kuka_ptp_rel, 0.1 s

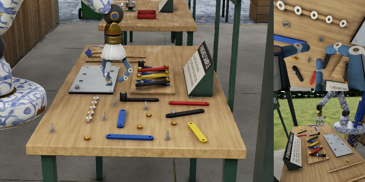R joints -10 25 15 107 -9 51 -60, 464 165 957, -1 -1 -100, 0 100 -1, 38, tips 0 -33 135, 21 12 133, -21 12 133. Torso joints 537. Base. Camera 1043 -1329 1491, -29 90 -34, 95 31 0

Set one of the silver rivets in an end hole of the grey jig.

PTP_REL {A1 -0.34, A2 1.32, A3 -0.26, A4 0.32, A5 -0.52, A6 -1.59, A7 0.50}
GRIP(27.5)
SET_thumb({thumb_x 0.0, thumb_y 1.6, thumb_z -0.1})
SET_index({index_x -1.1, index_y -0.7, index_z 0.3})
SET_middle({middle_x 1.1, middle_y -0.7, middle_z 0.3})
